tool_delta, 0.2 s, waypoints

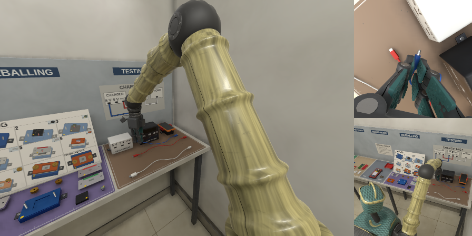R -230 391 666, -1 100 0, 25 0 97, 8. Base. Camera 475, 0 36 93, 100 0 0

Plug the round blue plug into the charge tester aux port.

R469532505500499555492 B500500500
